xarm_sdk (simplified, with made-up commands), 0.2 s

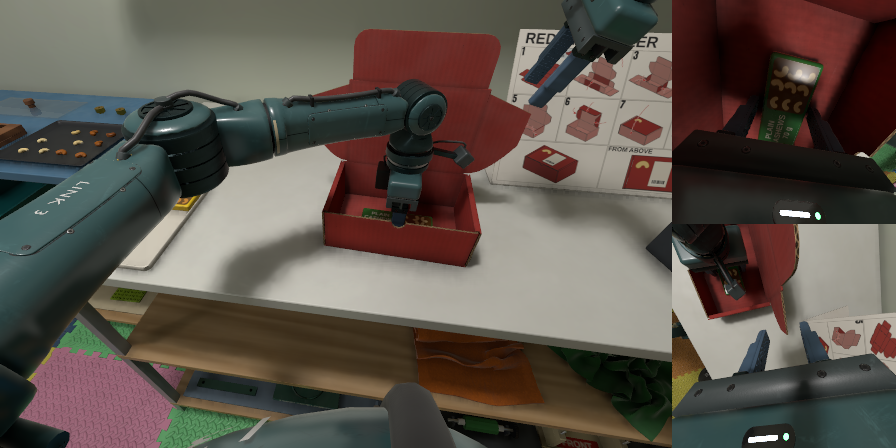R 606 -167 243, 26 26 -93, 96 0 27, 44. L 534 -4 17, -1 0 -100, -100 0 1, 68. Base. Head 12 43. Camera 110 17 393, 72 15 -68, 21 -98 0
right.set_servo_cartesian([606.4, -167.0, 243.1, 163.7, -14.3, 94.1])
right.set_gripper_position(336)
left.set_servo_cartesian([534.1, -4.4, 16.7, 179.4, 0.0, -90.0])
left.set_gripper_position(527)
base.move(0.0, 0.0, 0.0)
head.move(12.1, 43.0)

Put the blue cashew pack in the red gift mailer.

right.set_servo_cartesian([606.4, -166.9, 243.2, 163.7, -14.3, 94.1])
left.set_servo_cartesian([533.6, -4.5, 49.7, 179.4, -0.1, -90.0])
base.move(0.0, -0.1, 0.0)
